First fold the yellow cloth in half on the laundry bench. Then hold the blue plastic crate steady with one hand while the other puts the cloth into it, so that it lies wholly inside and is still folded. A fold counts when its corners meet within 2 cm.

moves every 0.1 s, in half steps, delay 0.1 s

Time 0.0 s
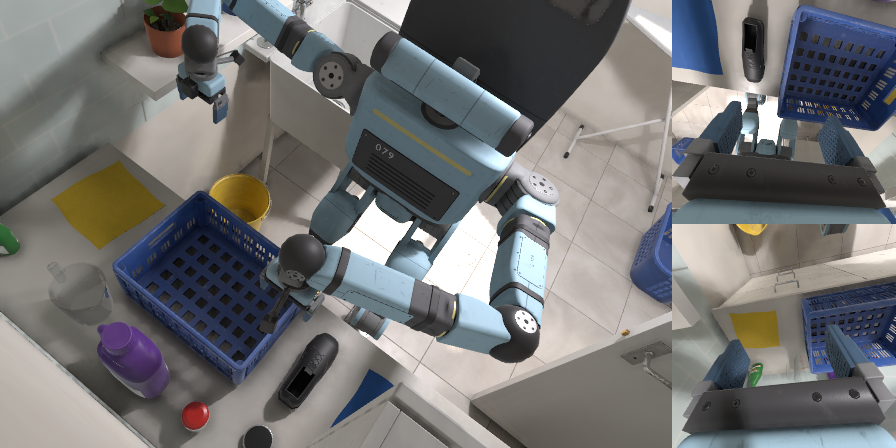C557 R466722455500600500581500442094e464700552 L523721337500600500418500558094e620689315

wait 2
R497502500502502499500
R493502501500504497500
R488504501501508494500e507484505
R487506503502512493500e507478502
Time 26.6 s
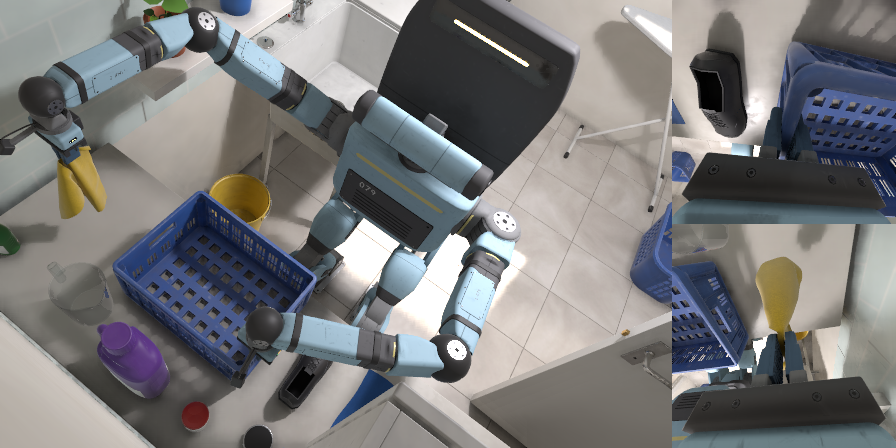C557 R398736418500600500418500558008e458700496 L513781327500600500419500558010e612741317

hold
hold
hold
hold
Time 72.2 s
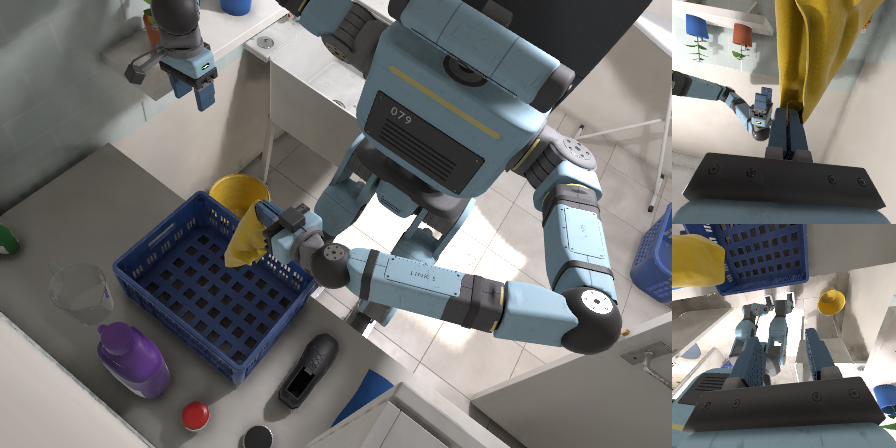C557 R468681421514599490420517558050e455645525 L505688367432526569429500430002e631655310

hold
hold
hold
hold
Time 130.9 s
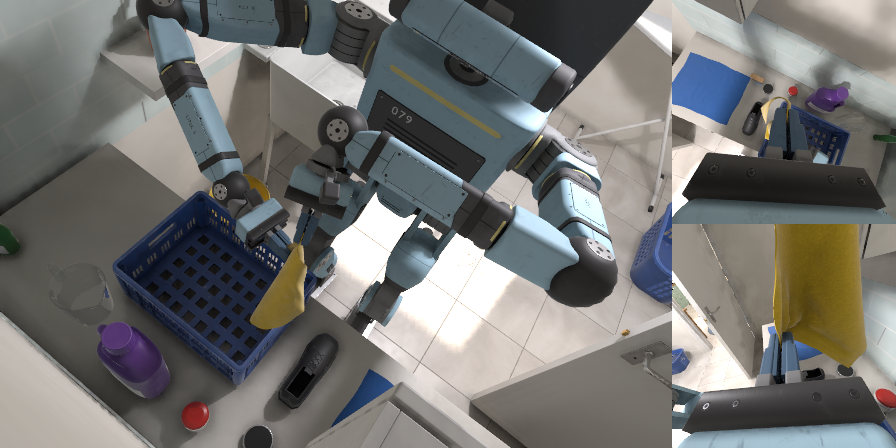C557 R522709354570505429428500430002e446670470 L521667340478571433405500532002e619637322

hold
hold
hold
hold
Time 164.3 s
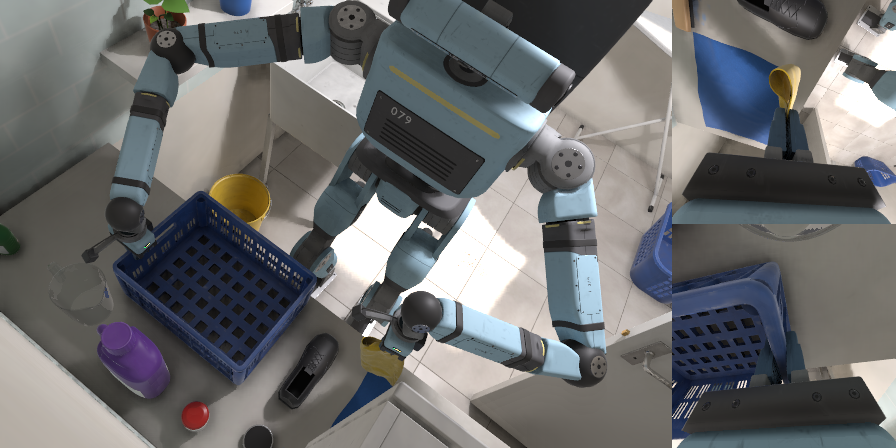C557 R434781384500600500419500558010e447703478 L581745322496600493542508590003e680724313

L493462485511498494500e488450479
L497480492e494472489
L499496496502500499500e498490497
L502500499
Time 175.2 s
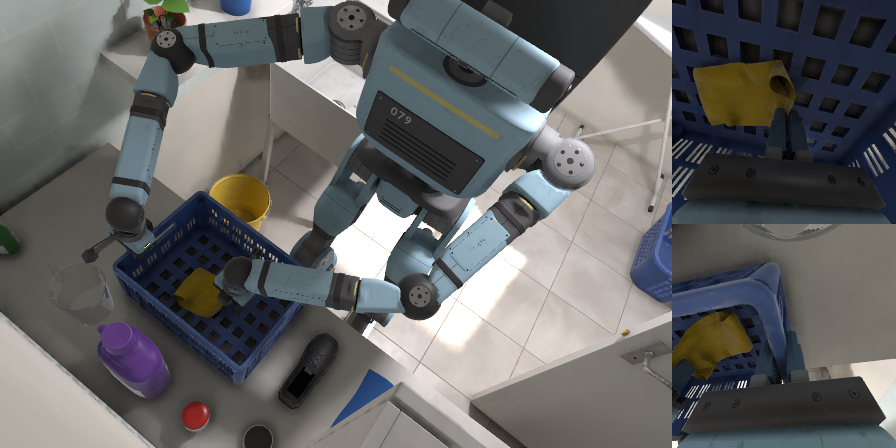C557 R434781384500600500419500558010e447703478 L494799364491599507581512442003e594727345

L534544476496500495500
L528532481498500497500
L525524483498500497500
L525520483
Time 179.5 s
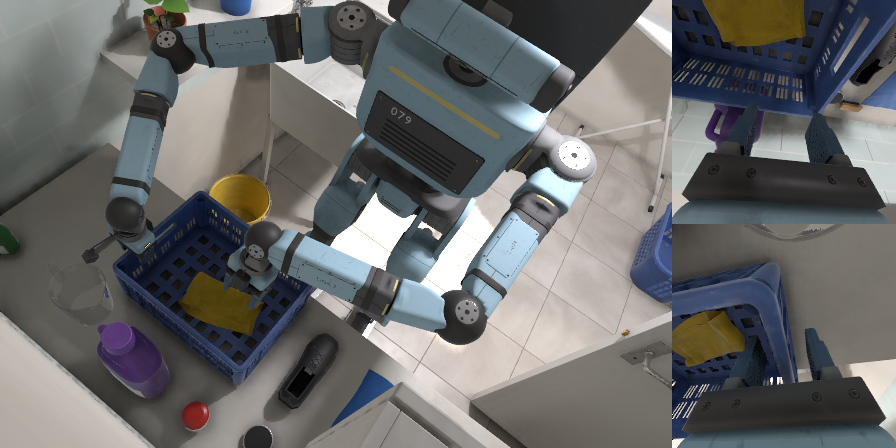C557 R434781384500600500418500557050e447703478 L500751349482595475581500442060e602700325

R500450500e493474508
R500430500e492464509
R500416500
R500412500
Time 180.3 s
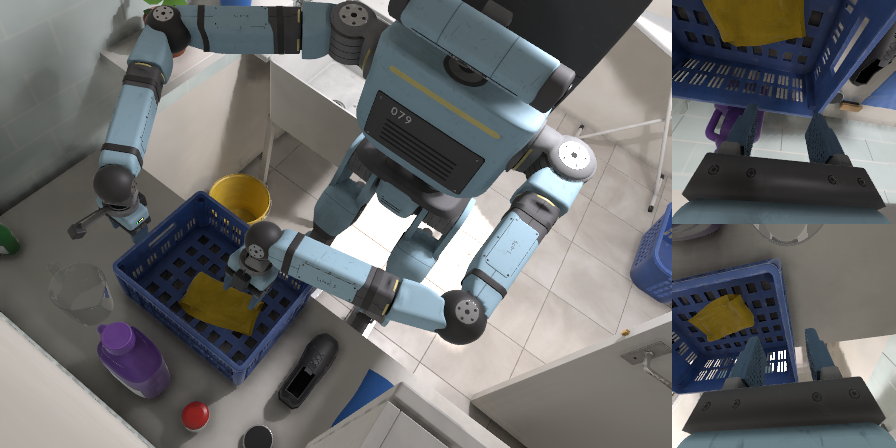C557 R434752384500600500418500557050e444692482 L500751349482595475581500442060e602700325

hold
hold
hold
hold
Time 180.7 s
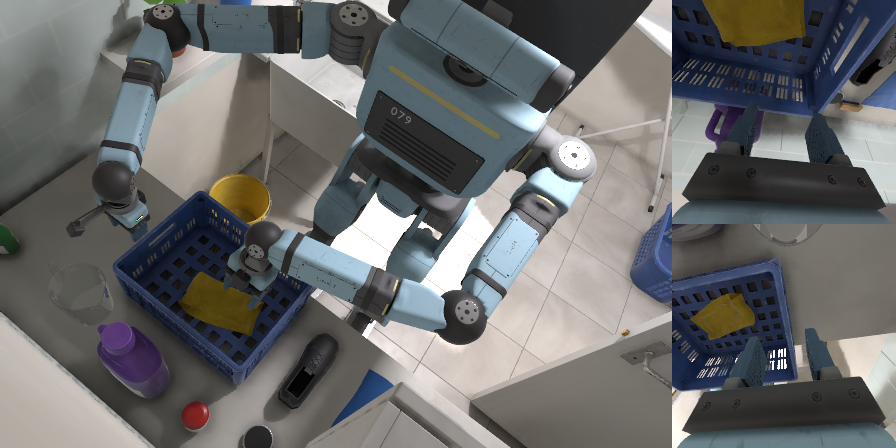C557 R434751384500600500418500557050e444691483 L500751349482595475581500442060e602700325

hold
hold
hold
hold
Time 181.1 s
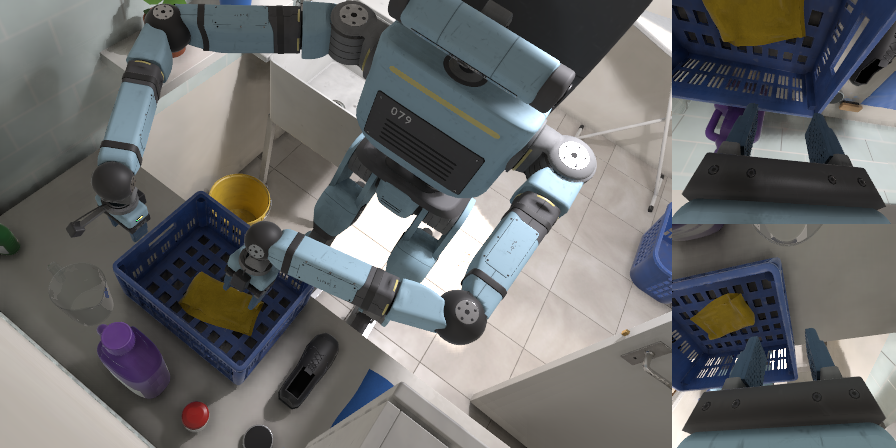C557 R434751384500600500418500557050e444691483 L500751349482595475581500442060e602700325

done
